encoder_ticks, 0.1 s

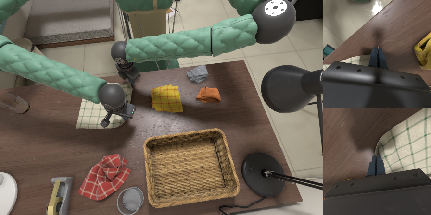R joints 89 41 -106 108 -97 74 90, 724 -136 34, 0 0 -100, -36 -93 0, 2. L joints 91 17 -111 119 80 -72 59, 532 -105 28, 0 0 -100, 71 71 0, 3. Torso joints 590. Base. Camera 997 16 740, -40 2 -92, 9 100 -1
3059,2509,839,3276,949,2889,3067,2,3080,2238,790,3402,2956,1230,2718,3,590,0,0,2048

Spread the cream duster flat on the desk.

3061,2502,850,3266,958,2899,3150,0,3084,2240,795,3405,2962,1226,2718,0,590,0,0,2048
